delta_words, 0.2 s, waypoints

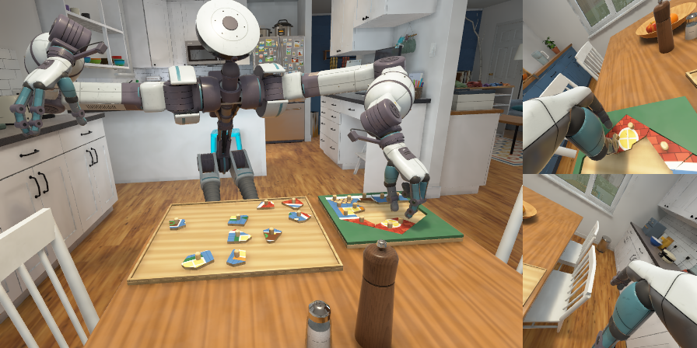R -529 95 781, 0 100 0, -29 0 -96, 119, tips 21 -14 152, 30 130 154, 6 130 155. L 359 344 727, 0 100 1, -46 -1 89, 11, tips 22 -36 153, 23 -80 155, 9 -53 87. Base. Camera 407, -1 31 95, 100 4 0

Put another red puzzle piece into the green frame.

R right 1 up 1 tipaway 0t500500500 L left 62 up 21 away 28 tipaway 0 close 1t500500499i500500500m500499505 B500500500
